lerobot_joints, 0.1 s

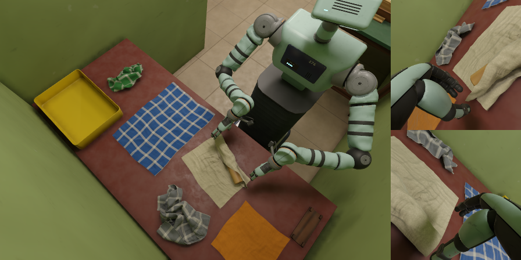R joints 39 20 -39 109 46 -126 107, 493 -93 108, 5 -1 -100, 96 -26 5, 78, tips 13 -6 105, 18 85 105, 4 84 105. L joints 50 49 -50 104 56 -76 70, 544 162 106, 6 0 -100, -97 24 -5, 22, tips 12 -22 104, 18 -57 105, 3 -57 105. Torso joints 266. Base. Camera 927 111 1178, -30 -27 -91, -68 73 1
{"right_j1.pos": 38.9, "right_j2.pos": 20.2, "right_j3.pos": -38.6, "right_j4.pos": 108.9, "right_j5.pos": 45.6, "right_j6.pos": -125.9, "right_j7.pos": 107.4, "right_grip.pos": 96, "right_thumb_x.pos": 12.9, "right_thumb_y.pos": -6.0, "right_thumb_z.pos": 104.7, "right_index_x.pos": 17.8, "right_index_y.pos": 84.5, "right_index_z.pos": 105.1, "right_middle_x.pos": 3.8, "right_middle_y.pos": 84.3, "right_middle_z.pos": 105.2, "left_j1.pos": 49.7, "left_j2.pos": 49.4, "left_j3.pos": -50.4, "left_j4.pos": 104.0, "left_j5.pos": 56.4, "left_j6.pos": -75.9, "left_j7.pos": 69.8, "left_grip.pos": 27, "left_thumb_x.pos": 12.2, "left_thumb_y.pos": -22.0, "left_thumb_z.pos": 104.4, "left_index_x.pos": 17.8, "left_index_y.pos": -56.6, "left_index_z.pos": 105.5, "left_middle_x.pos": 3.4, "left_middle_y.pos": -56.7, "left_middle_z.pos": 105.0, "t1.pos": 266.0, "forward.pos": 0.0, "left.pos": 0.0, "turn_left.pos": 0.0}

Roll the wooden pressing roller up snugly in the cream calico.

{"right_j1.pos": 41.0, "right_j2.pos": 16.9, "right_j3.pos": -38.8, "right_j4.pos": 104.8, "right_j5.pos": 45.7, "right_j6.pos": -128.7, "right_j7.pos": 110.8, "right_grip.pos": 96, "right_thumb_x.pos": 13.1, "right_thumb_y.pos": -5.3, "right_thumb_z.pos": 105.1, "right_index_x.pos": 17.8, "right_index_y.pos": 84.6, "right_index_z.pos": 105.0, "right_middle_x.pos": 3.8, "right_middle_y.pos": 84.8, "right_middle_z.pos": 105.6, "left_j1.pos": 51.4, "left_j2.pos": 49.0, "left_j3.pos": -50.8, "left_j4.pos": 100.0, "left_j5.pos": 59.8, "left_j6.pos": -72.9, "left_j7.pos": 63.8, "left_grip.pos": 28, "left_thumb_x.pos": 11.8, "left_thumb_y.pos": -21.4, "left_thumb_z.pos": 104.5, "left_index_x.pos": 17.8, "left_index_y.pos": -56.5, "left_index_z.pos": 105.5, "left_middle_x.pos": 3.4, "left_middle_y.pos": -56.6, "left_middle_z.pos": 105.1, "t1.pos": 265.0, "forward.pos": 0.1, "left.pos": 0.0, "turn_left.pos": 0.0}
